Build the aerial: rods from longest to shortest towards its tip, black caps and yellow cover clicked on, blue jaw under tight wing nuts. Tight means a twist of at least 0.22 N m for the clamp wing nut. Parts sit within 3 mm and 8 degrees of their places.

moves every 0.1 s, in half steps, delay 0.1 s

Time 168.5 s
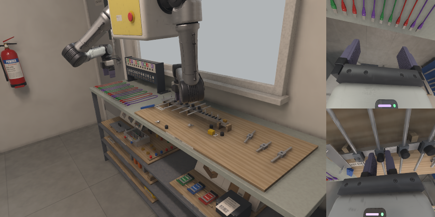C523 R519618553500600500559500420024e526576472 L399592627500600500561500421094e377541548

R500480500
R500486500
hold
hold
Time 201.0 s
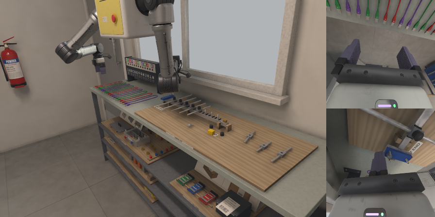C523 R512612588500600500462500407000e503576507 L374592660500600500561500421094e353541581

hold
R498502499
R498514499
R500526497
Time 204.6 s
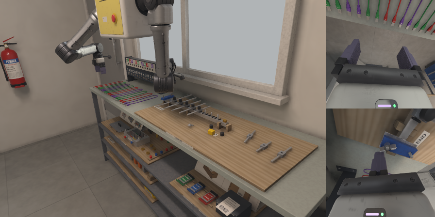C523 R506616590500600500462500407000e499576509 L374591660500600500561500421094e353541581

R559500467
R530500468
R499500459
R483502451
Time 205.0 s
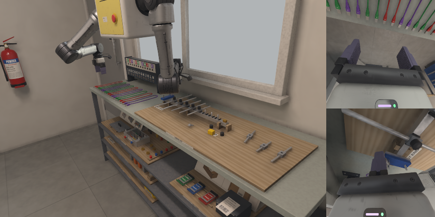C523 R513616583500600501462501408000e502576502 L374591660500600500561500421094e353541581

R474502459
R463502479
R445500508
R432500525e468500521
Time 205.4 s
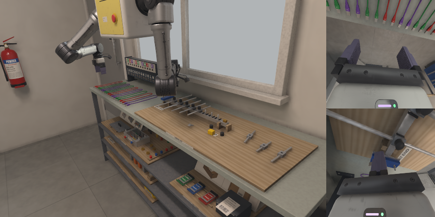C523 R506616578501600500462500408000e497576497 L375592660500600500561500421094e353541581

R441502530e478500528
R471500533
R501500541
R517498549
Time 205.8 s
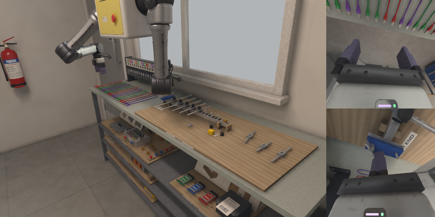C523 R499616585500600500462500408000e494576504 L374592660500600500561500421094e353541581

R526498541
R532496525500500500514
R523486506500500500500
R511474496501492498500
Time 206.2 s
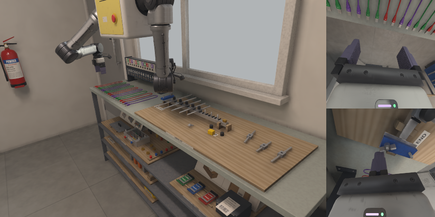C523 R504615591500600500462499408000e497576510 L374592660500600500561500421094e353541581

R508476473501454498500e547502473
R513484454500414500500e583498453
R515492461500394500500e596492465
R507496485499390502500e590486492
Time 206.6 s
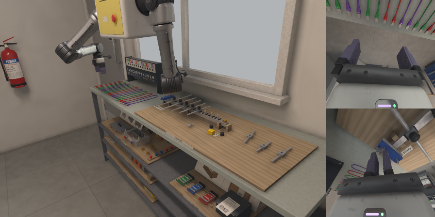C523 R506611584501600500514500401014e511575503 L374592659500600500561500421094e353541581

R499500502499390502500e585482508
R499500502500390500500
R501500498500390500500
R501500498499390502500
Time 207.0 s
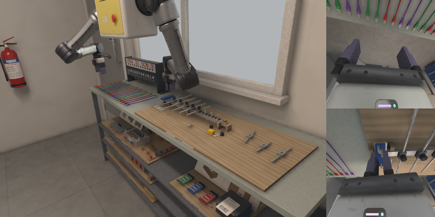C523 R506611584501600500582500443014e528571506 L374592660500600500561500421094e353541581

R500500500499392502500
R499500502500392500500
R500500500500390500500e566464529
R500500500500390500500
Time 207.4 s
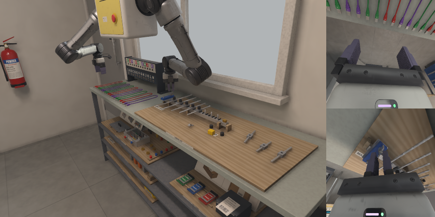C523 R506611584500600500598500521014e543564511 L374592660500600500561500421094e353541581

R502500501499392502500
R500500500499392502500
R500500500500390500500
R500498500500390500500
